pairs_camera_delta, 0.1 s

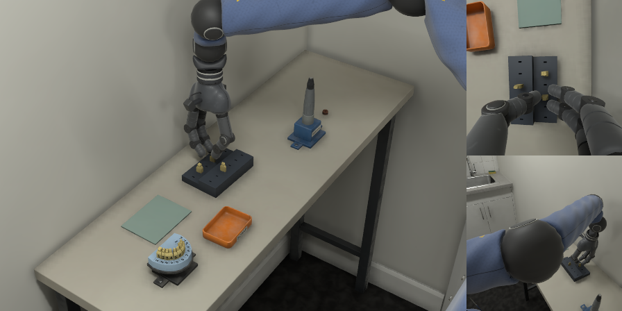R -55 -16 1752, -1 88 48, -75 -32 58, 11, tips 0 -17 177, 15 16 178, -15 16 178. Base. Camera 1126, 0 -79 -62

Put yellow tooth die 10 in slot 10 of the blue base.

position x=+0 y=+7 z=+5 rotation rx=+0.0 ry=-0.1 rz=+0.0 grip=-1 thumb thumb_x=+0 thumb_y=+1 thumb_z=+0 index index_x=+0 index_y=+0 index_z=+1 middle middle_x=+0 middle_y=+1 middle_z=+0 | base forward=+0 left=+0 turn_left=+0.0
